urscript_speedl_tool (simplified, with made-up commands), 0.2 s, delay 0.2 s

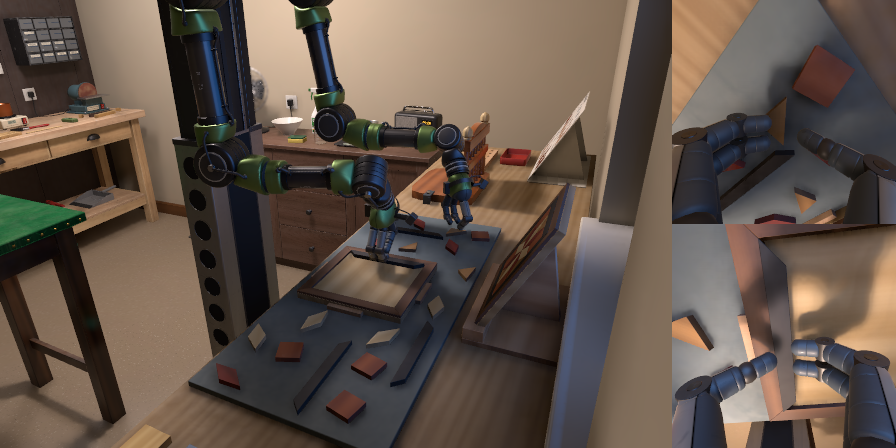R 92 542 1046, 0 100 -1, -47 0 -88, 14, tips 0 -15 128, 12 15 131, -12 16 131. L 307 544 1209, 0 100 -1, 20 -1 -98, 25, tips 0 22 130, 12 -20 131, -12 -20 131. Base. Camera 581, -2 39 92, 100 5 0

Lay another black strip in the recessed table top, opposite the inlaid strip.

right: speedl(in_tool([0.103, 0.147, -0.014, 0.00, 0.00, 0.84]), a=5)
right: rq_move(218)
right: set_thumb([0.000, -0.006, 0.001])
right: set_index([0.000, 0.008, 0.000])
right: set_middle([0.000, 0.005, 0.000])
left: speedl(in_tool([0.000, 0.000, 0.000, 0.00, 0.00, 0.00]), a=5)
left: rq_move(205)
left: set_thumb([0.000, 0.000, 0.000])
left: set_index([0.000, 0.000, 0.000])
left: set_middle([0.000, 0.000, 0.000])
set_base([0.000, 0.000, 0.00])
